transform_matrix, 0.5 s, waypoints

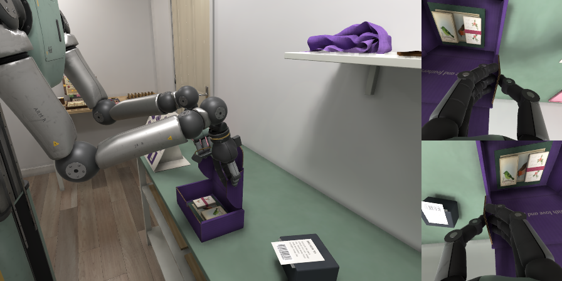R 595 -190 192, 26 3 -96, -12 99 0, 0, tips 0 -16 144, 23 -3 145, 0 0 146, -23 6 144. L 563 11 192, 25 4 -97, -19 98 -1, 0, tips 0 17 144, 23 3 145, 0 1 146, -23 -5 144. Base. Camera 338 -844 591, 26 90 -36, 96 -28 -1
right matrix: -0.958 -0.117 0.262 0.595 -0.113 0.993 0.031 -0.190 -0.264 0.000 -0.964 0.192; gripper: 0.000; thumb: 0.000 -0.016 0.144; index: 0.023 -0.003 0.145; middle: 0.000 0.000 0.146; ring: -0.023 0.006 0.144
left matrix: -0.948 -0.190 0.255 0.563 -0.186 0.982 0.038 0.011 -0.258 -0.011 -0.966 0.192; gripper: 0.000; thumb: 0.000 0.017 0.144; index: 0.023 0.003 0.145; middle: 0.000 0.001 0.146; ring: -0.023 -0.005 0.144
base: 0.000 0.000 0.000

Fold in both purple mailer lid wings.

right matrix: -0.900 -0.131 0.415 0.560 -0.119 0.991 0.055 -0.183 -0.419 0.000 -0.908 0.173; thumb: 0.000 -0.002 0.138; index: 0.023 -0.011 0.141; middle: 0.000 -0.006 0.142
left matrix: -0.894 -0.191 0.406 0.533 -0.181 0.982 0.063 -0.008 -0.411 -0.018 -0.912 0.176; thumb: 0.000 0.002 0.138; index: 0.023 0.010 0.142; middle: 0.000 0.009 0.142
